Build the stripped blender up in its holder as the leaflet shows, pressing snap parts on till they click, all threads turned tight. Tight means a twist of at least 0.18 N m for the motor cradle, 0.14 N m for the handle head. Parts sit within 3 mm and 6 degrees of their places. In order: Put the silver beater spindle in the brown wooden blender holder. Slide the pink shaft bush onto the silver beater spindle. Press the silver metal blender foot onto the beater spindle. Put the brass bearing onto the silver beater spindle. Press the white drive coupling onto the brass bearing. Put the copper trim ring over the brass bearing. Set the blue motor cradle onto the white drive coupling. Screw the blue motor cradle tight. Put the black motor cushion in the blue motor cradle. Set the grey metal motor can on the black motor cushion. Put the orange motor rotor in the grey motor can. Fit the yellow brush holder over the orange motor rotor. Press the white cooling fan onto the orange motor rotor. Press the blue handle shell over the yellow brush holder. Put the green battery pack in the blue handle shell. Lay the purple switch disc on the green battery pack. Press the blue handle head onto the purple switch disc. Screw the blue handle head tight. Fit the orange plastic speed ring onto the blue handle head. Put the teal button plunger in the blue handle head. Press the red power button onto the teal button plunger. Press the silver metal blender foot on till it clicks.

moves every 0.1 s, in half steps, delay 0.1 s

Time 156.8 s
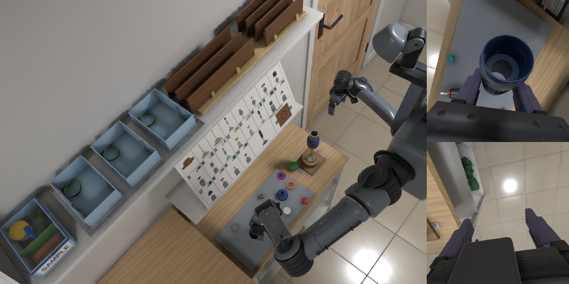C558 R597897533500600500568500573094e652853465 L485900382468595502419472551054e515785322

L489504489476522515500e487508525
L490506491476522515500
L488506492477522512500
L489508489475522513500
L487508490476524515500
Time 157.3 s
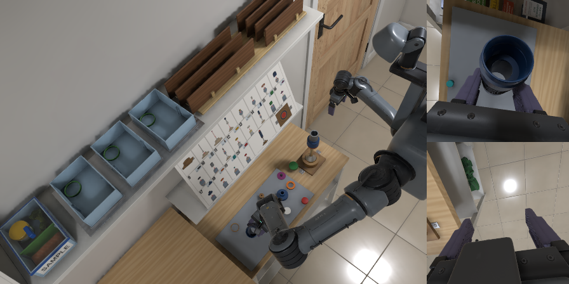C558 R597897533500600500568500573094e652853465 L481902379456589489436477573054e512788329

L488510492476524515500
L488510492475522513500
L488510492475522513500
L488510492478522514500
L488516492478522514500
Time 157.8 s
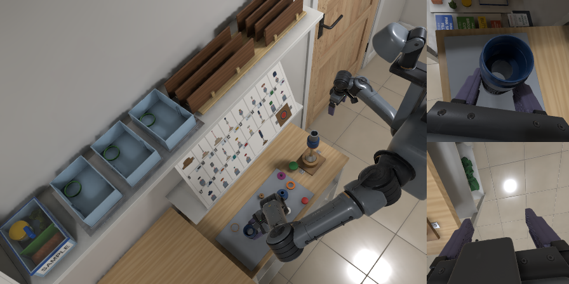C558 R597897533500600500568500573094e652853465 L478904377442579480456490589054e510793335

L489522494479520511500
L495526498488512507500
L497526499
L499520498
L502510499
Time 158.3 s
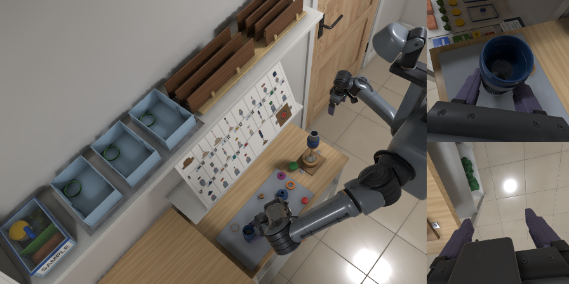C558 R597897533500600500568500573094e652853465 L475910375432570478469500595054e509797341

L500504500
hold
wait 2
L500498500500500500518
hold
hold
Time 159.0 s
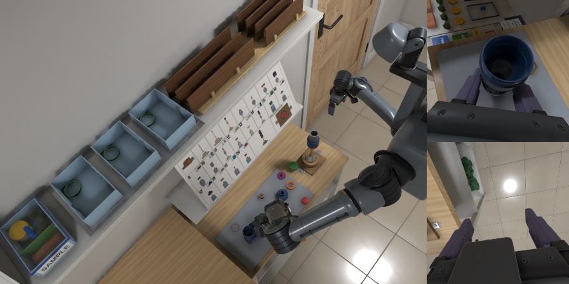C558 R597897533500600500568500573094e652853465 L476912375433571479469500595054e509798341

L500500500
hold
hold
L508500503
L518498508
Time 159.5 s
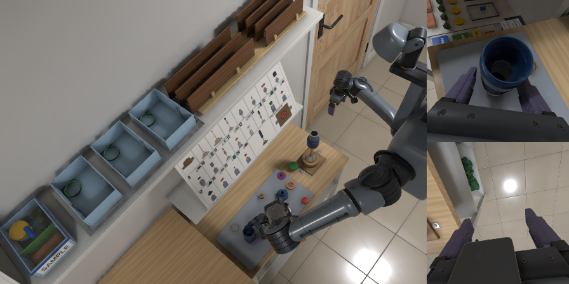C558 R597897533500600500568500573094e652853465 L476912375433571479469500595072e509798341

L533496512499504498462
L546492517498508494500
L546492522497512488500
L536492524497518482500
L524492522497522477500e491470493
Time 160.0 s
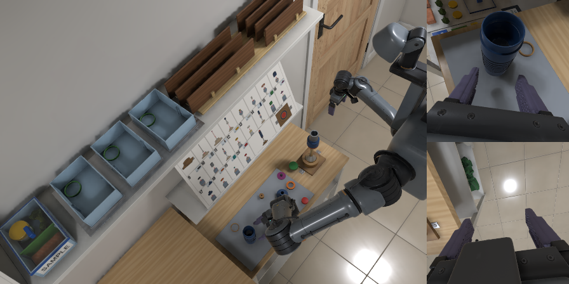C558 R597897533500600500568500573094e652853465 L486910380436575482477503597058e510798341

L519494520496524476500
L517494521496524476500
L517494519497524477500
L517494519499524477500
L516494517498524475500
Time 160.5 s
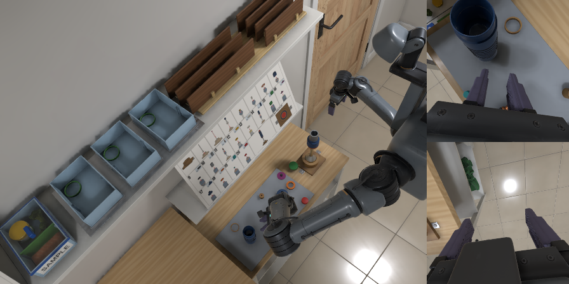C558 R597897533500600500568500573094e651854465 L492908386453588494503509600034e508790337

L516494517496526476500
L514492518497524477500
L516492517497524477500
L517492519497524477500
L518494518496524476500
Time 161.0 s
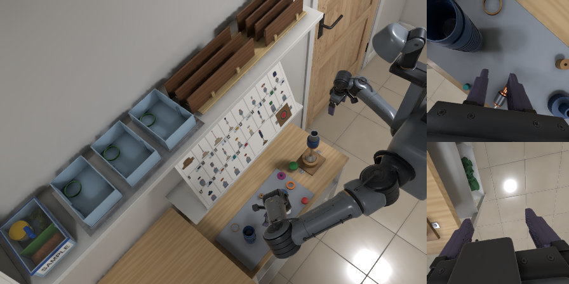C558 R597897533500600500568500573094e651854465 L496906390471596500526508596034e508787336

L517492519496524476500
L516492517496524476500
L517492515497524477500
L516492513498520479500
L511494511498516484500e492494518
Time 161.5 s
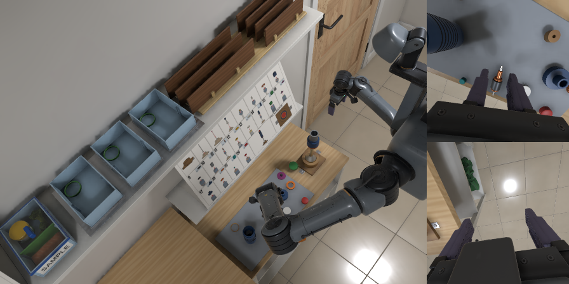C558 R597897533500600500568500573094e652854465 L501904395493600501549503587034e507785338

L506496508498510490500e494494516
L502500504500504496500e497496508
hold
hold
L500498500
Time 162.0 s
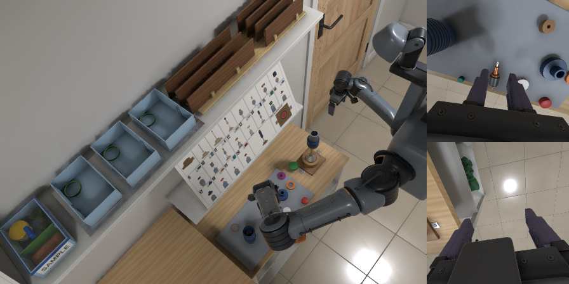C558 R597897533500600500568500573094e652853465 L502904396499600500554500584034e505784341

L500508500
L502524499
L501544497499502498500
L501562497
L501562497
L501546497
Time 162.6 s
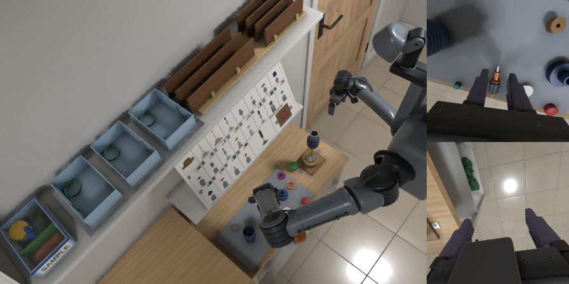C558 R597897533500600500568500573094e652853465 L502915396500600500555500584034e505790346

L500530500
L498520501
L500512500
hold
hold
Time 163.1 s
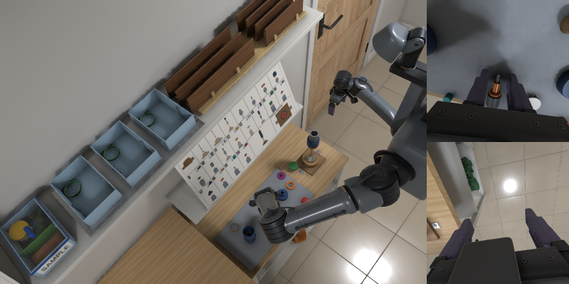C558 R597897533500600500568500573094e652853465 L502921396500600500555500584034e505793349

L498500501500500500466
hold
hold
hold
hold
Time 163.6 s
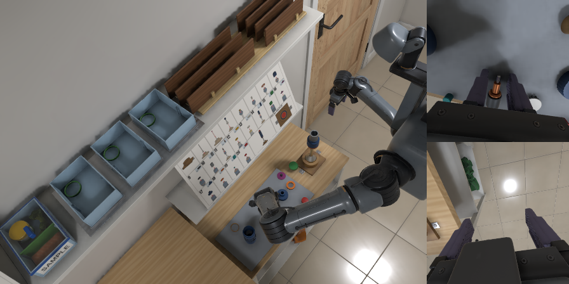C558 R597897533500600500568500573094e652853465 L502921396500600500555500584029e505793349

hold
hold
hold
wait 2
L500488500
L503472501500502500500
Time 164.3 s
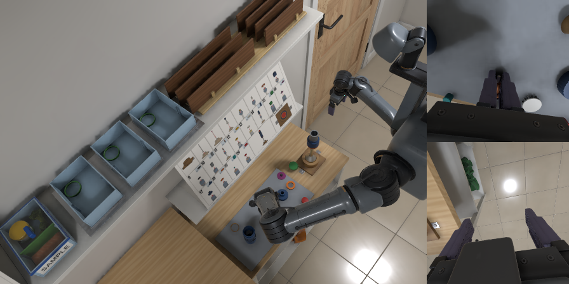C558 R597897533500600500568500573094e652853465 L502921396500600500555500584011e505793349

L509454511508506503500
L519444525517512504500
L527444532524516505500
L531448539529520507500
L535448542531522507500
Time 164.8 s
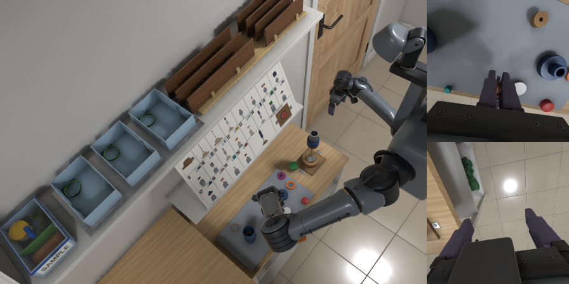C558 R597897533500600500568500573094e652853465 L506909400497599511562493578011e507787339

L535448542531522507500
L535448542531520507500
L536448539531520507500
L536448539531522507500
L537448541531522507500
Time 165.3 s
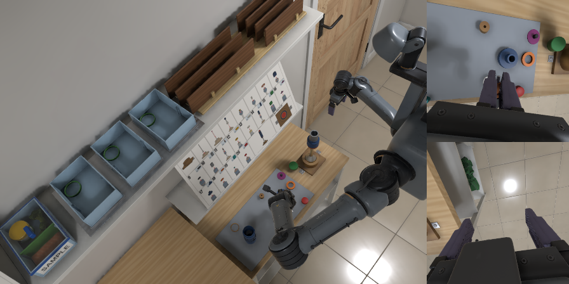C558 R597897533500600500568500573094e652853465 L515895412495591540577478560011e513783325

L537448541529520507500
L537446541529520507500
L536444539532520508500
L538446538532522508500
L538446538531522507500
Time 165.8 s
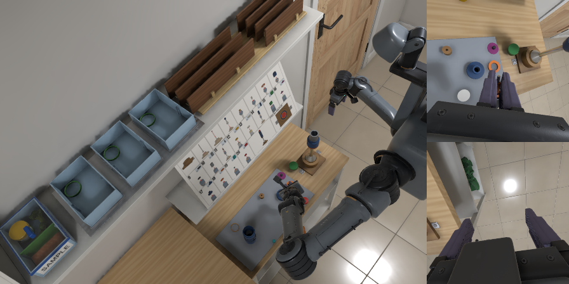C558 R597897533500600500568500573094e652853465 L525880423500576565589470536011e517780318

L538444538531520507500
L538444538531520507500
L537444537531522507500
L539444536529522507500
L539446536529520507500
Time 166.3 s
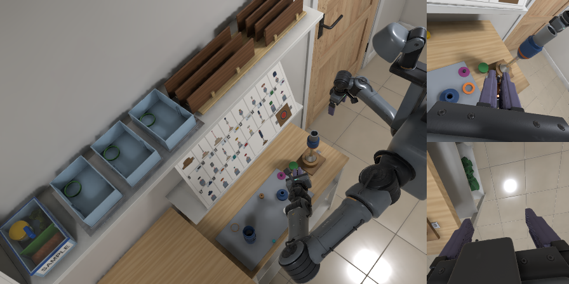C558 R597897533500600500568500573094e652853465 L536865434510554583595470508011e519780316

L540444538531520507500e487504516
L541444537532522508500
L539442536532522508500
L540444533531520507500
L540444533529520507500
